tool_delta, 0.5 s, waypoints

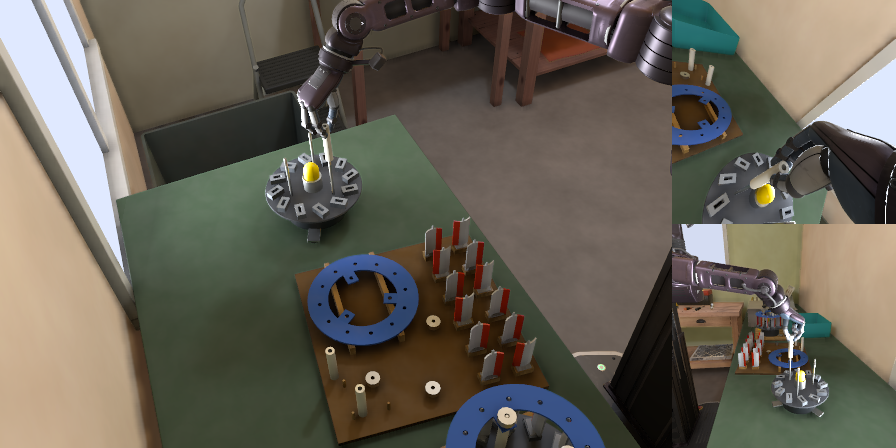R -86 754 946, 4 100 -3, -81 2 -58, 6, tips 12 29 105, 21 47 106, 5 48 105, -8 36 47, -19 35 43. Base. Camera 1853, -6 73 68, 100 9 0

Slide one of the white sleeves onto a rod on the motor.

R499500529497501500494t503511496i497492497m500497498r500500500l500500500 B500500500
